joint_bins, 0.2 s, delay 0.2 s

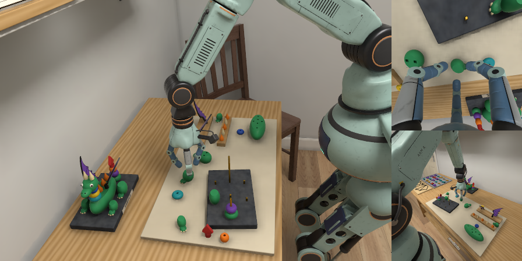R joints -21 42 97 -5 34 -24, 473 194 67, 0 0 -100, 66 75 0, 41, tips 0 -28 147, 25 14 146, -25 14 146. Torso joints 281. Base. Camera 243 934 684, 22 -81 -54, -98 -20 -8

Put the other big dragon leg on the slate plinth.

129 135 127 129 120 125 74 128 128 128 128 128 128 128 128 128 128 128 128 128
